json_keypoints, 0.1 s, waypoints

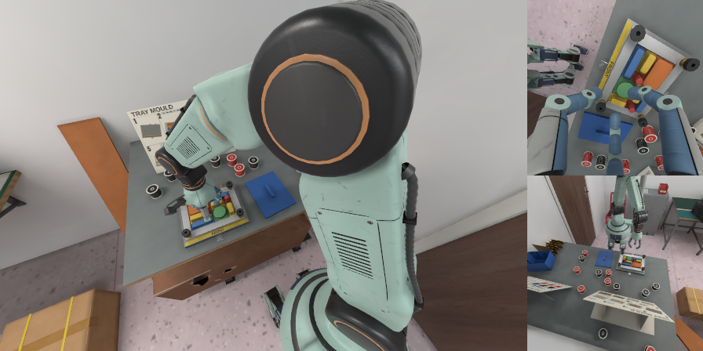R 367 230 990, 0 0 -100, 99 -11 0, 44, tips 0 -30 147, 26 15 147, -26 15 147. Base. Head -25 52. Camera 41 178 1521, 56 -26 -79, -42 -91 0
{"arm": {"points": [367.4, 229.3, 1109.7, 335.2, 233.3, 989.9, 398.7, 226.3, 989.6], "thumb": [0.0, -29.7, 146.5], "index": [25.9, 14.5, 147.0], "middle": [-26.2, 15.2, 146.6]}, "base": [0.0, 0.0, 0.000], "head": [-0.435, 0.907]}

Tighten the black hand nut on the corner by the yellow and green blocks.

{"arm": {"points": [369.6, 178.7, 1096.5, 340.6, 163.9, 976.7, 397.3, 193.8, 976.4], "thumb": [0.0, -29.7, 146.1], "index": [25.8, 14.5, 147.0], "middle": [-26.4, 15.4, 146.7]}, "base": [0.0, 0.2, 0.000], "head": [-0.436, 0.905]}
